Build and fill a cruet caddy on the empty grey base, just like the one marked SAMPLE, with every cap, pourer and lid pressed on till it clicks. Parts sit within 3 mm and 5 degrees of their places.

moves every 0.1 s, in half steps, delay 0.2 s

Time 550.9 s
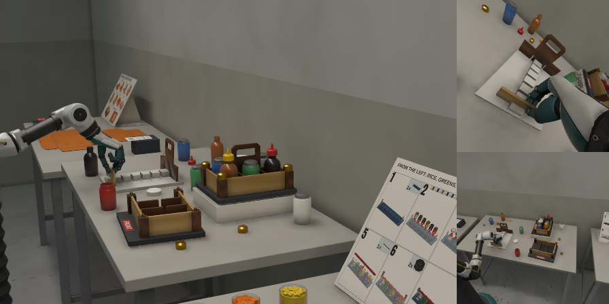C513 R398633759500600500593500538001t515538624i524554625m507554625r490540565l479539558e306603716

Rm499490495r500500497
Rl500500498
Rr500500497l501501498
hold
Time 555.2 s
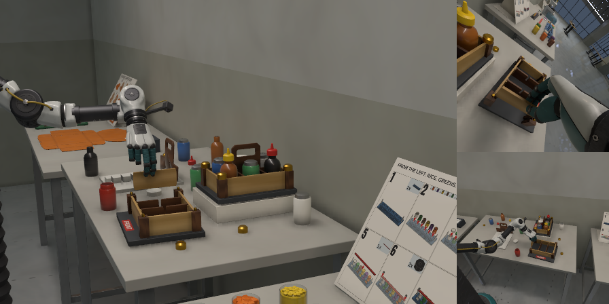C513 R439617680503600496528495404000t515539624i524554625m506554625r491540558l480538557e349572712

R496514500
hold
R497496502
hold
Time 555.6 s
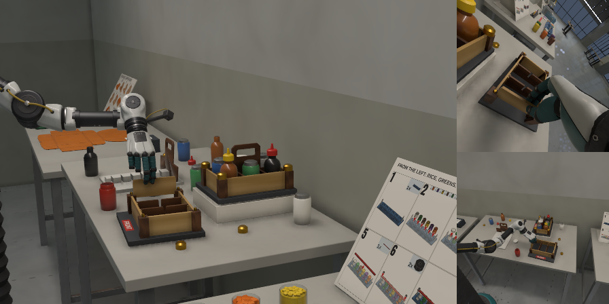C513 R439621681502600495528494404000t515539624i524554625m506554625r491540558l480538557e349573713

R496500500
R496518500
R496540500
R497546502
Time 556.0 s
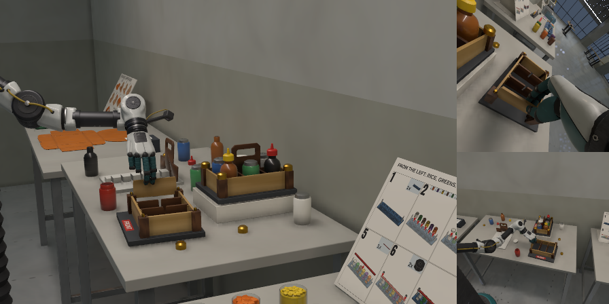C513 R439622681502600495528494404000t515539624i524554625m506554625r491540558l480538557e349573714

R497538502
R497520502
hold
hold
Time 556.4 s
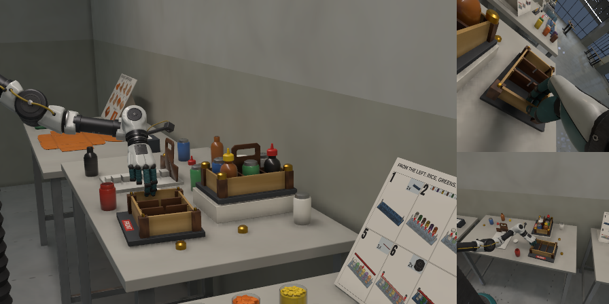C513 R439632681502600495528494404000t515539624i524554625m506554625r491540558l480538557e351572718

hold
Rt501510497i499495498m500495498l500499501
Rt500501500i500500501m500499500l500500501
Rt500498500i500502500m500502500l500501500
Rt500496500i500504500m500504500l500501500
Ri500504499m500504499
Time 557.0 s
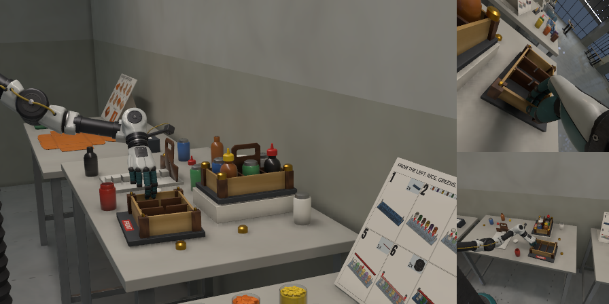C513 R439632681502600495528494404002t515538624i525555626m506555625r491540558l479537558e351572718

Rt500497500l501500500
Ri500503500m500502500r500500502l500500501
Rr500500504
Ri499501500r500499504
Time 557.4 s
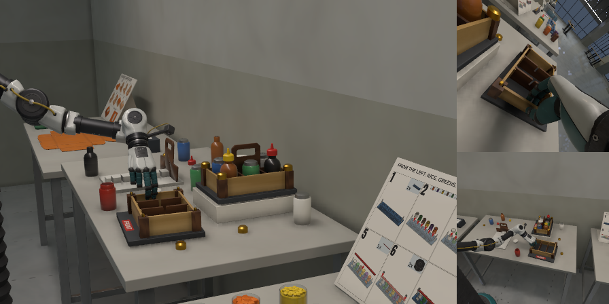C513 R439632681502600495528494404010t514534624i524559625m506559625r491540558l479538557e351572718

Rt500499500m501501500r499501504l500501501
R496484500r499501504
R496464500l500501501
R496438509500496500500r500500502
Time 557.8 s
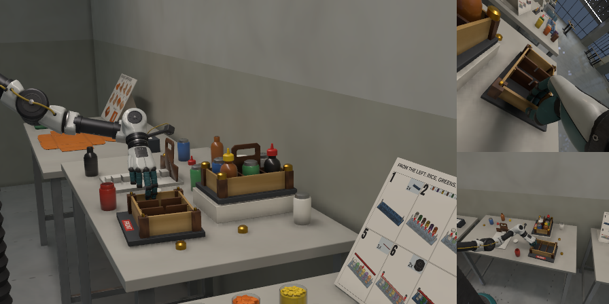C513 R439632681502600495528494404012t515533624i524560625m506560625r490540563l479539559e350572717

R497418525499488503500
R499416555499474506500r500500501
R500434590498458508500
R503454617498448508500
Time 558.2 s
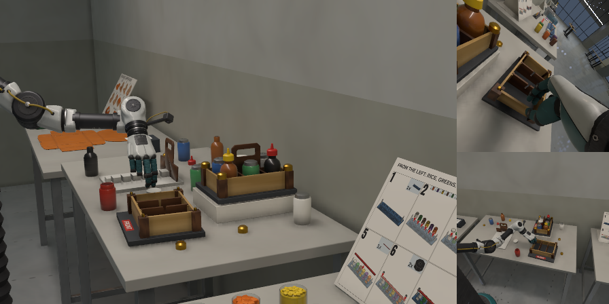C513 R439618685502600494534494406013t514533624i523560625m507561625r490540565l478539559e348574713

R505468627496442509500
R506474629495442508500
R505478627495442508500
R505478627495442508500
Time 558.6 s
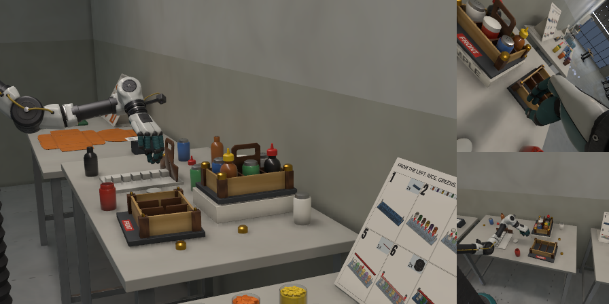C513 R441610709498600492568495426013t515533624i523560625m507561625r490540566l478539559e346579722

R505476627494442506500
R503476628492440505500
R503476628492440505500
R503478628493442504500
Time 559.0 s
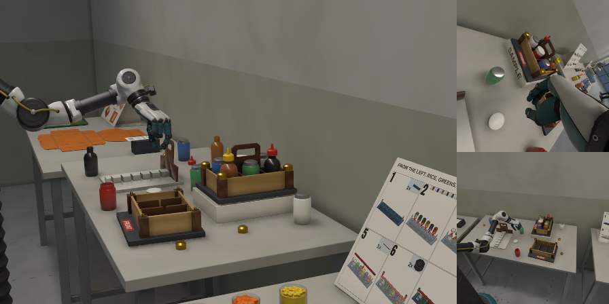C513 R442606736497599486592497462013t515533624i523560625m507561625r490540566l478539559e345580736

R502478627492442503500
R502480627491442501500
R502480627491442501500
R500494609493450500500
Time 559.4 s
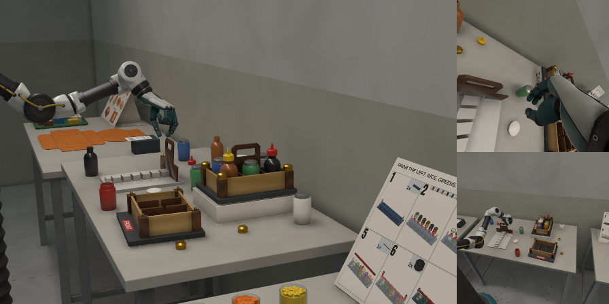C513 R444602763502598479600499504013t515533624i523560625m507561625r490540566l478539559e345576751

R499514574496464498500
R499522539499480498500
R498510511
R497500502
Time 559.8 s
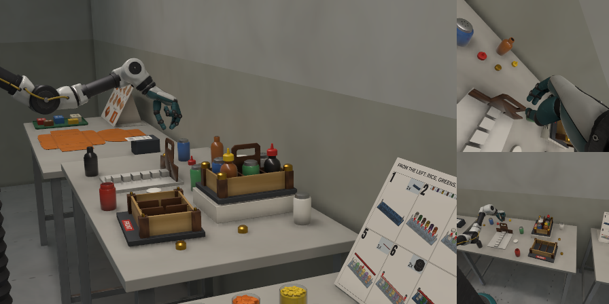C513 R445603783509597475593500536013t515533624i523560625m507561625r490540566l478539559e345572759

R496498500500500500500
hold
hold
R499518498
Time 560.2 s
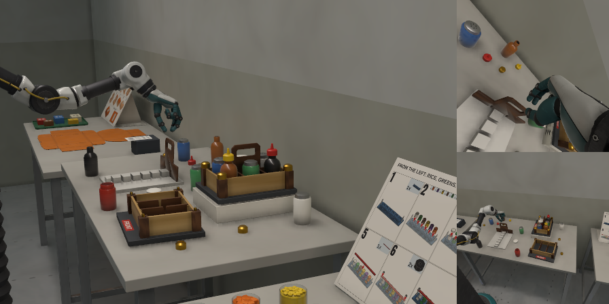C513 R445604784509597476593500537013t515533624i523560625m507561625r490540566l478539559e345572760

R501538497
R501544497
R499536498
R496520500
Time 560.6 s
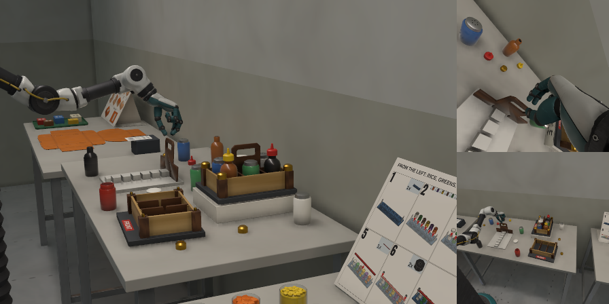C513 R445609784509597476593501537013t515533624i523560625m507561625r490540566l478539559e345572759

R496504500
hold
hold
hold
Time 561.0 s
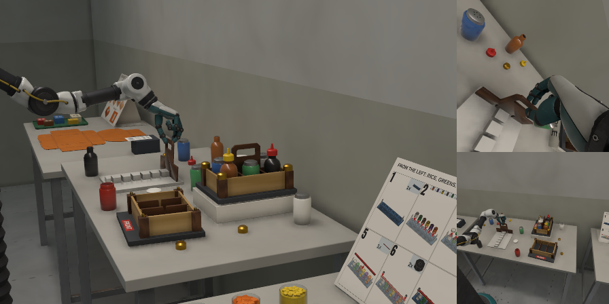C513 R445614784509597476593500537013t515533624i523560625m507561625r490540566l478539559e344573759

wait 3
Rt500504500i500496500m500496500
hold
Ri500495500m500496500
R497496499t500504500i500495500m500495500
Ri500495500
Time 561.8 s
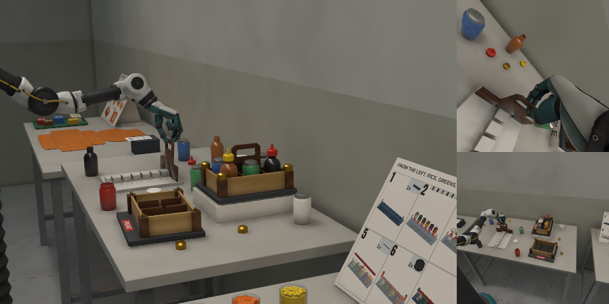C513 R445614784509597476593500537006t515536624i524557625m507557625r490540566l478539559e344573759

Rt500499500i500499500m500498500
Rt501508497i499497498m499498498r500500499
Rt502516494i498494497m499494497r500500497l501500497
Rt503522491i498491496m499492495
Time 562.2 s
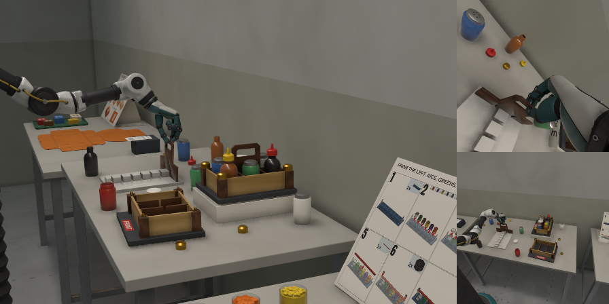C513 R445614783509597476593500537004t515536624i524554625m507555625r490540566l478539559e344573759

Ri498490496m499491495r500500497
Rt502519492r500500497l501500498
Rl502498500
hold
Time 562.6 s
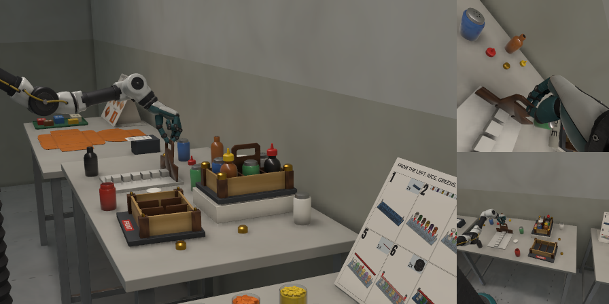C513 R446614783509597476593500537001t515539623i524554625m506555625r490540562l479539556e344573759

hold
Rt503519493l501499502
Rl501499502
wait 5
R496474500
R496448500
R498418501
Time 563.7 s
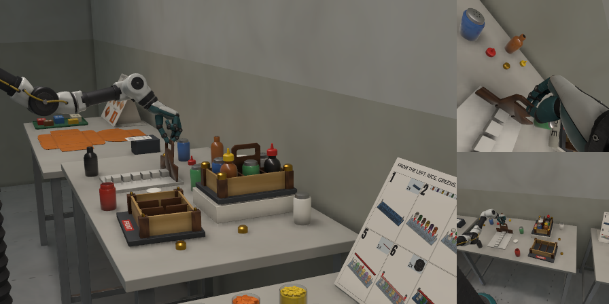C513 R445614783509597476593501537001t515539624i524554625m506555625r490540561l480536558e344573759

R497402495
R498400459501500497500
R501416419
R502450387502502499500
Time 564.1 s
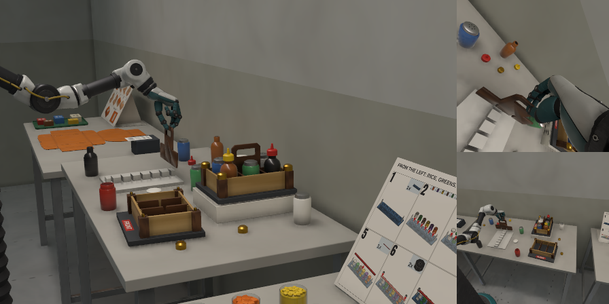C513 R445597783510597476593500537001t515539624i524554625m506555625r490540561l480536558e347571758

R502476373502502499500
R502496369501502497500
R502498373501504497500
R502500373501504497500
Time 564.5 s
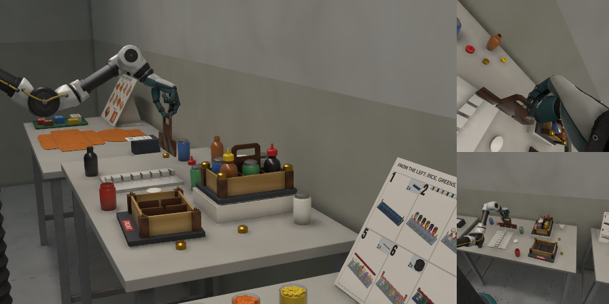C513 R447588758512597477593498537001t515539624i524554625m506555625r490540561l480536558e349575738

R501498371501502497500
R501500371502502496500
R501500371502502496500
R501500371501502497500
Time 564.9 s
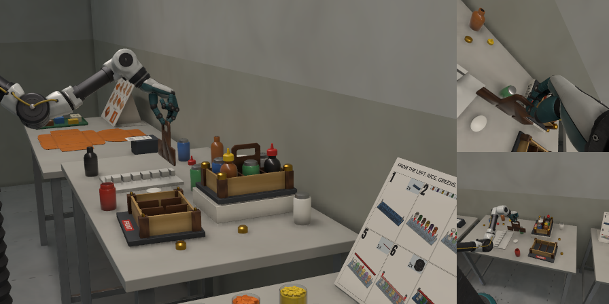C513 R448589730513596477594495535001t515539624i524554625m506555625r490540561l480536558e348575712

R502498373500502496500
R502498373501504494500
R502498373
R501500371502502496500
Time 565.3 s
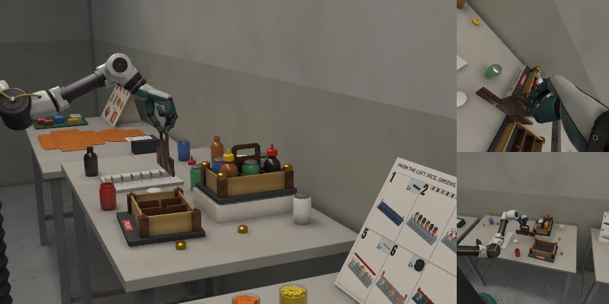C513 R449590703516596477594493533001t515539624i524554625m506555625r490540561l480536558e342566688

R501500371502502496500
R503502370500504496500
R503508377500504496500
R501522412
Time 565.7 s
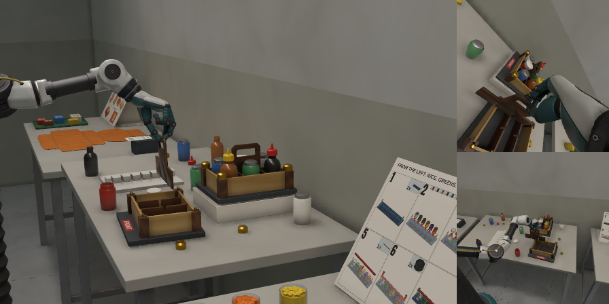C513 R450591675517596479594490531001t515539624i524554625m506555625r490540561l480536558e339553675

R497530447
R497524481
hold
hold
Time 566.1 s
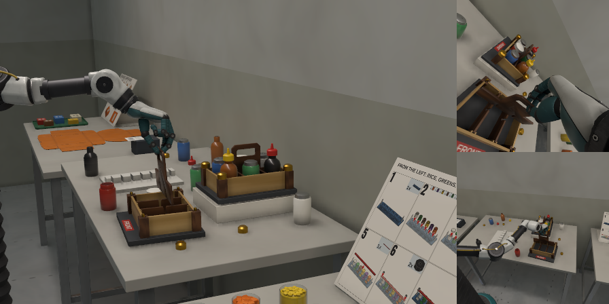C513 R451596657518596479595488530001t515539624i524554625m506555625r490540561l480536558e341553676

hold
R494496502
R494496502
R494496502
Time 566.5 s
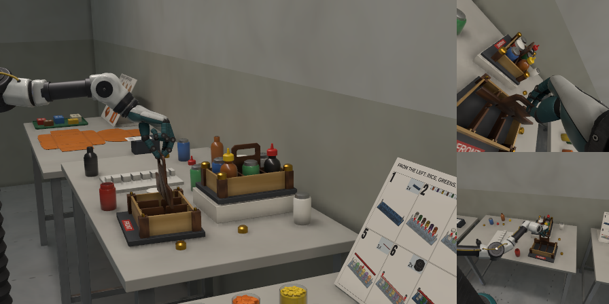C513 R451597657519596478595488530001t515539624i524554625m506555625r490540561l480536558e341553676

R495498503500502507500
R496498505499502510500
R495498508
hold
